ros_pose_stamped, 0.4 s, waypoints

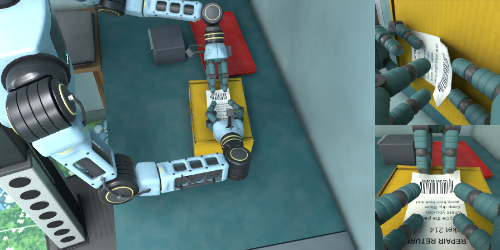R 499 -90 108, 21 95 -24, 98 -22 2, 32, tips 19 -24 131, 19 24 131, -19 25 131, -19 -24 131. L 514 -15 115, -17 -73 -67, 15 65 -75, 20, tips 19 22 131, 19 -15 131, -19 -14 130, -19 20 131. Base. Camera 186 -698 1022, 18 53 -83, 95 -33 -1
right_pose: {position: {x: 0.4987, y: -0.0903, z: 0.1085}, orientation: {x: -0.612, y: -0.497, z: -0.483, w: 0.380}}
right_gripper: {position: 0.0322}
right_thumb: {thumb_x: 0.0189, thumb_y: -0.0242, thumb_z: 0.1311}
right_index: {index_x: 0.0186, index_y: 0.0243, index_z: 0.1310}
right_middle: {middle_x: -0.0186, middle_y: 0.0246, middle_z: 0.1311}
right_ring: {ring_x: -0.0186, ring_y: -0.0236, ring_z: 0.1314}
left_pose: {position: {x: 0.5139, y: -0.0154, z: 0.1153}, orientation: {x: -0.103, y: -0.907, z: 0.406, w: 0.047}}
left_gripper: {position: 0.0200}
left_thumb: {thumb_x: 0.0186, thumb_y: 0.0217, thumb_z: 0.1307}
left_index: {index_x: 0.0186, index_y: -0.0145, index_z: 0.1308}
left_middle: {middle_x: -0.0186, middle_y: -0.0144, middle_z: 0.1304}
left_ring: {ring_x: -0.0186, ring_y: 0.0199, ring_z: 0.1313}
base: {forward: 0.0000, left: 0.0000, turn_left: 0.000}

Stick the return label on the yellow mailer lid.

right_pose: {position: {x: 0.4980, y: -0.0939, z: 0.1021}, orientation: {x: -0.621, y: -0.497, z: -0.472, w: 0.381}}
right_thumb: {thumb_x: 0.0189, thumb_y: -0.0239, thumb_z: 0.1312}
right_index: {index_x: 0.0186, index_y: 0.0245, index_z: 0.1314}
right_middle: {middle_x: -0.0186, middle_y: 0.0270, middle_z: 0.1318}
right_ring: {ring_x: -0.0186, ring_y: -0.0256, ring_z: 0.1313}
left_pose: {position: {x: 0.5166, y: -0.0101, z: 0.1157}, orientation: {x: -0.101, y: -0.908, z: 0.405, w: 0.047}}
left_gripper: {position: 0.0383}
left_thumb: {thumb_x: 0.0186, thumb_y: 0.0287, thumb_z: 0.1307}
left_index: {index_x: 0.0186, index_y: -0.0288, index_z: 0.1308}
left_middle: {middle_x: -0.0186, middle_y: -0.0287, middle_z: 0.1305}
left_ring: {ring_x: -0.0186, ring_y: 0.0285, ring_z: 0.1308}
base: {forward: -0.0001, left: -0.0002, turn_left: 0.000}
